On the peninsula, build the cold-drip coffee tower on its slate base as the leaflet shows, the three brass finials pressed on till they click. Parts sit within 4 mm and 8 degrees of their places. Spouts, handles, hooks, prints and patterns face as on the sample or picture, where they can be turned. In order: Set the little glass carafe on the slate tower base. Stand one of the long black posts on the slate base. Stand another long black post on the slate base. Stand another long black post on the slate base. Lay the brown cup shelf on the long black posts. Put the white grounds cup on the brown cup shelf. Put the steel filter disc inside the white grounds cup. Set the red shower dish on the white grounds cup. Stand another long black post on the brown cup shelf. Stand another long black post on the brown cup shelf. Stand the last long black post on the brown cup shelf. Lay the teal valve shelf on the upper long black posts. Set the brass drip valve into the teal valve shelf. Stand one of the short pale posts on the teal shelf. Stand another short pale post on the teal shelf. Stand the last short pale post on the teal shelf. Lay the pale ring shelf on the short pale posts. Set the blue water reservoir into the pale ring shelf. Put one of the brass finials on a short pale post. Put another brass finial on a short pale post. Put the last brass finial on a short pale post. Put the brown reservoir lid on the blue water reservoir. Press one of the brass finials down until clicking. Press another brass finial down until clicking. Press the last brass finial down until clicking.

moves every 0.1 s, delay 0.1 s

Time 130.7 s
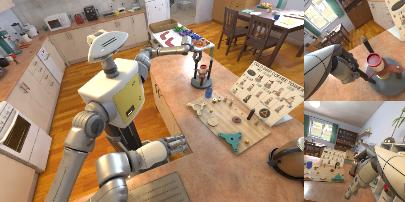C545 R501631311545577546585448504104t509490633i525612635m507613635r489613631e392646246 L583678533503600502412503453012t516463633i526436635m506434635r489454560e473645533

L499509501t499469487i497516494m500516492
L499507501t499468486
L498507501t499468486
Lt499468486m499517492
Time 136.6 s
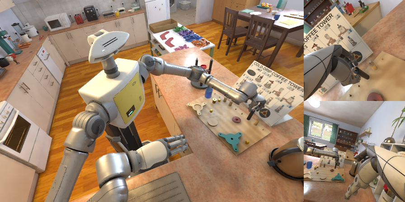C545 R501631311545577546585448504104t509490633i525612635m507613635r489613631e392646246 L651707401500600500401500484026t515471634i526428635m506428635r489457571e560659459

L499508501t500498500i500504500m500504500
Lt500498499m500502499
L499502501t501484494i498509497m500509496r500499498
Lt503470487i497514494m499514493r500500497
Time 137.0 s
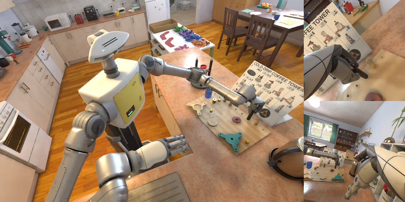C545 R501631311545577546585448504104t509490633i525612635m507613635r489613631e392646246 L651711401500600500401500484017t516467634i526434635m506434635r489457571e559660458

Lt504466485i497516493m499516492r500500497
Lt503467485i497517493m499517492r500500497
Lt503468486r500500497
Lt503468486r500500497
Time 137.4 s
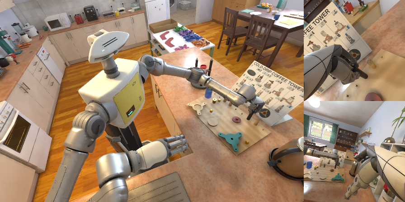C545 R501631311545577546585448504104t509490633i525612635m507613635r489613631e392646246 L651711401500600500401500484012t516463633i525435635m505435634r489457568e559661458

Lt503468486r500499497
Lt503468485r500499497
L500499501t503468485r500499497
Lt502468485r500499497
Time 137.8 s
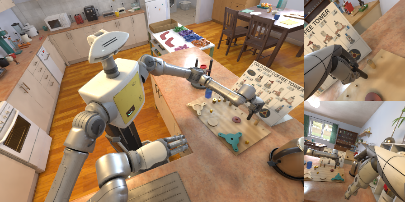C545 R501631311545577546585448504104t509490633i525612635m507613635r489613631e392646246 L651711401500600500401500484012t516464633i525435635m505435634r489456564e559661458

Lt502469485
Lt502469486r500499498
Lt502469486r500499499
L499496501t502469486
L499490501t501469486
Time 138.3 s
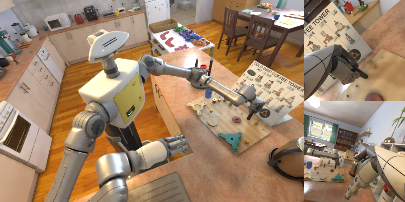C545 R501631311545577546585448504104t509490633i525612635m507613635r489613631e392646246 L651711401500600500401500484012t516463633i525435635m505435634r489454560e559660458

L497482504t501469486e504490505
L494474510t501469486
L489468519t501469486
L482468530500498500500t501469486
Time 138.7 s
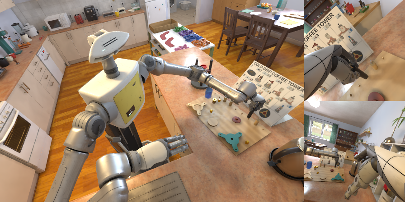C545 R501631311545577546585448504104t509490633i525612635m507613635r489613631e392646246 L650704403500600500401500484012t516463633i525435635m505435634r489454560e560657462

L476469539500497500500t501469486
L474471544500497500500t500469486
L473474546500497501500t500469486e484485544
L472476546500496501500t500469486e482481544
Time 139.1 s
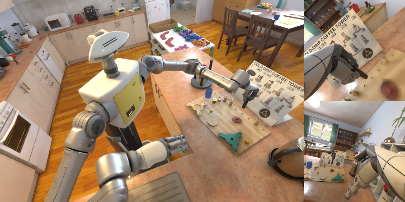C545 R501631311545577546585448504104t509490633i525612635m507613635r489613631e392646246 L641692417501600500402501481012t516463633i525435635m505435634r489454560e555653479

L472479546500496501500t500469486
L471483548500497501500t500469486
L470486549501497501500t500469486
L470487550501496500500t499469486
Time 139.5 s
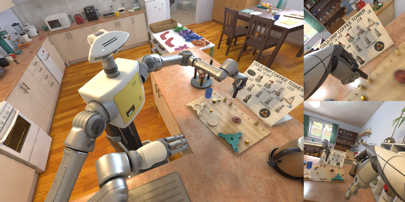C545 R501631311545577546585448504104t509490633i525612635m507613635r489613631e392646246 L630683437501600500403501476012t516463633i525435635m505435634r489454560e545645498

L470487550500496500500t499469486
L470488550500496501500t499469486e465462538
L470487550500496501500t499469486e464458534
L470487549500496501500t499469486e461460530
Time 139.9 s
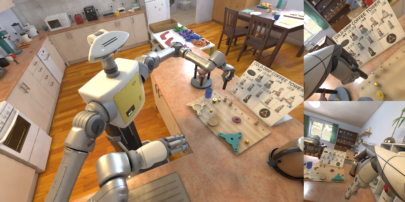C545 R501631311545577546585448504104t509490633i525612635m507613635r489613631e392646246 L618678458501600500404501471012t516463633i525435635m505435634r489454560e531632516

L470487548501496500500t499469486e458472526
L470488548501497500500t498469486e455492523
L469489549501497501500t498469486
L470491549501496501500t498469486
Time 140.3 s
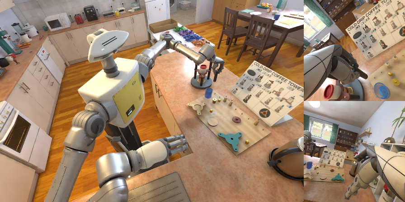C545 R501631311545577546585448504104t509490633i525612635m507613635r489613631e392646247 L606673478502600500406502466012t516463633i525435635m505435634r489454560e512622528

L472493547501496500500t498469486
L475497542501497500500t498469486
L480501533501497500500t497469486
L486505522t497469486
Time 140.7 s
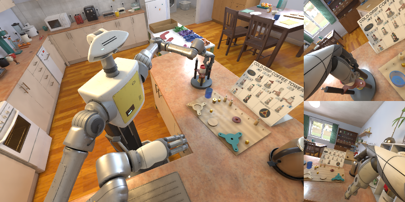C545 R501631311545577546585448504104t509490633i525612635m507613635r489613631e392646247 L594670497501600501407502462012t516463633i525435635m505435634r489454560e494630534

L492505512t497469486
L496503506t497469486
Lt497469486
Lt497469486
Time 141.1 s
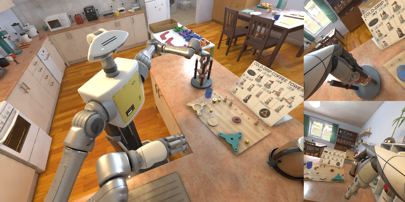C545 R501631311545577546585448504104t509490633i525612635m507613635r489613631e392646247 L591672504501600501408502461012t516463633i525435635m505435634r489454560e488633535

Lt496469486
Lt496469486
Lt496469486
L498499499t496470486
Lt496470486
Lt496470486
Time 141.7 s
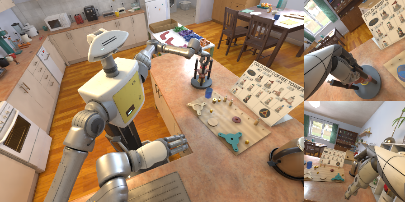C545 R501631311545577545585448504104t509490633i525612635m507613635r489613631e392646247 L591673504501600501408502461012t516464633i525435635m505435634r489454560e488633535

L499498499t495469486
Lt495469486
Lt495469486
L498501500499500500500t495470486
L499503499t495470486
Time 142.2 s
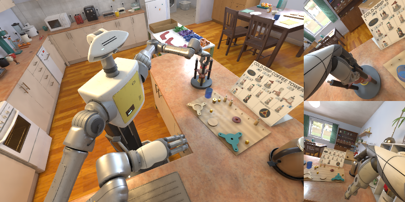C545 R501631311545577545585448504104t509490633i525612635m507613635r489613631e392646247 L591672503501600501408502461012t516464633i525435635m505435634r489454560e488633535

L499504499t495470486
L499504500t494470486
L498505500t494470486
L498506500t494470486
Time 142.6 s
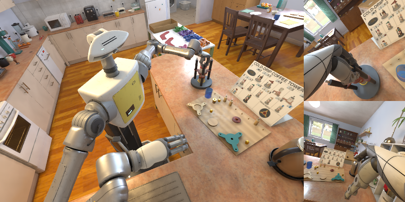C545 R501631311545577545585448504104t509490633i525612635m507613635r489613631e392646247 L591674503501600501408501461012t516464633i525435635m505436634r489454560e488634534

L498508500t494470486e500502500
L499510500t494470486e501501500
L499511500t493470487e500502500
L499510500t493470487
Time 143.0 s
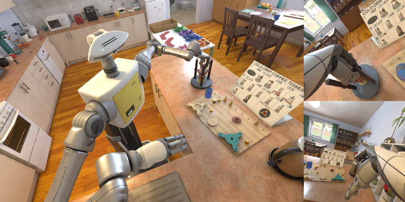C545 R501631311545577546585448504104t509490633i525612635m507613635r489613631e392646246 L591678503501600501408502461012t516464632i525435635m505436634r489454560e487635534

L498509500t493470487
L498507501t493470487
Lt493470487m501515493
Lt493470487
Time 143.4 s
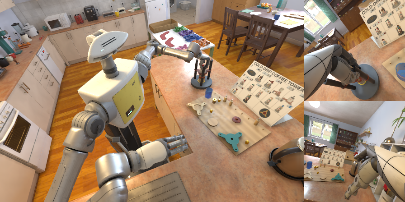C545 R501631311545577546585448504104t509490633i525612635m507613635r489613631e392646246 L591679503502600501408502461012t516464632i525435634m505436634r489454560e487635534

Lt492470487
Lt492470487
Lt492470487
Lt492470487
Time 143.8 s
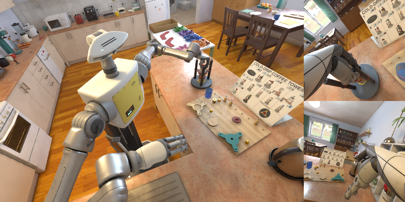C545 R501631311545577546585448504104t509490633i525612635m507613635r489613631e392646246 L591679503502600501408502460012t516464632i525435634m506435634r489454560e487635534

L499506501t492470487
L499505501t492470487
L499505502498500500500t492470487
Lt492470487
Lt492470487
Lt492470487
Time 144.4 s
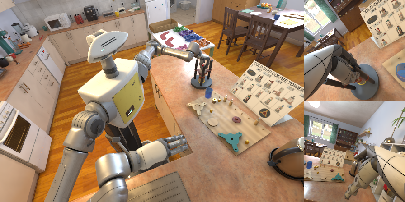C545 R501631311545577546585448504104t509490633i525612635m507613635r489613631e392646246 L591679503502600500408502460013t516464633i525435634m506435634r489454560e487636534

L499505501t492470487
Lt492470487
L499504501t494481493i499510496m500510496
L499501501t499497499i500502499m500502499
L499499501t500501500i500499500m500499500
hold
Li499499500m500499500
L498498500t500500499i500499500m500499500
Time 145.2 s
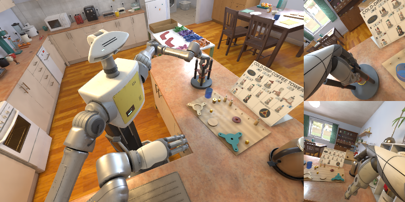C545 R501631311545577545585448504104t509490633i525612635m507613635r489613631e392646246 L591679503502600499408501460017t516467633i525434635m506434634r489454560e487635534

L498496500t500503500i500496500m500496500
L499490500t499508500i500490500m500490500r500502504
L499482500t498512501i500487500m500487500r500501506
L499472500t498512501i500487501m500487501r500501507
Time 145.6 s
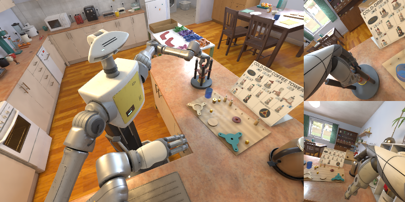C545 R501631311545577545585448504104t509490633i525612635m507613635r489613631e392646246 L591676503502600499408501460029t515471633i525427635m507427634r489455562e487635534

L499468498t498511501i501488501m500489501r500501506
L499471492t498511501i500489501m500490501r500501505
L500480484500502501500t498511500i500489500m500490500e511486500
L502491473500505501500t498511500i500489500m500489500e514487499
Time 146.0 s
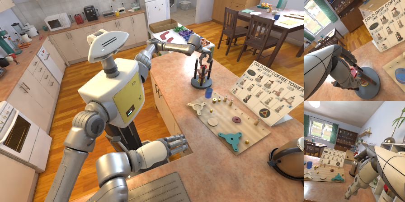C545 R501631311545577545585448504104t509490633i525612635m507613635r489613631e392646246 L591665501502600499408501461058t513486634i525411636m507412636r489456570e489631535

L503501463500509500500t498511500i500489500m500489500e518488497
L504509455500513500500t498511500i500489500m500489500
L504515449500515500500t498511500i500489500m500489500
L505518447500515500500t498511499i500490499m500489499r500500501
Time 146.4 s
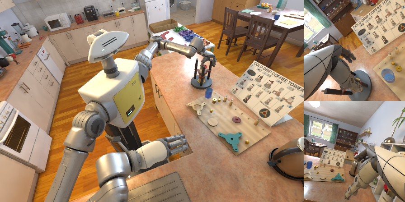C545 R501631311545577545585448504104t509490633i525612635m507613635r489613631e392646246 L593666485501600500403501475086t510500634i525397636m507398636r489456571e496626534

L505519447499516500500t499508499i500493499m500491500
L505520448499516499500
L504521448499516499500
L504520448499516500500
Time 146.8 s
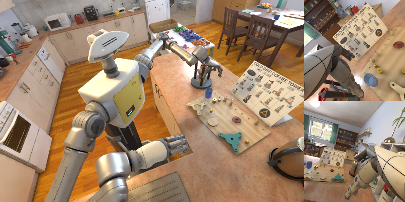C545 R501631311545577545585448504104t509490633i525612635m507613635r489613631e392646246 L595675462501600500400501497104t509510633i526388635m507388636r489456572e508621530

L504520448499516500500
L505520449499515500500
L505521448498515500500
L505521447499516500500
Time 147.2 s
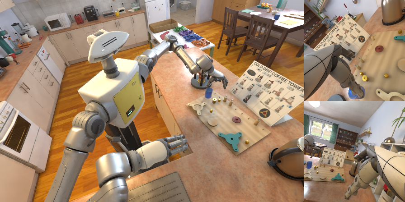C545 R501631311545577545585448504104t509490633i525612635m507613635r489613631e392646246 L598684441500600501402500519104t509510633i526388635m507387636r489456572e523623523

L504521446499516499500
L504521446499516499500
L505521447499516500500
L505521447499516500500
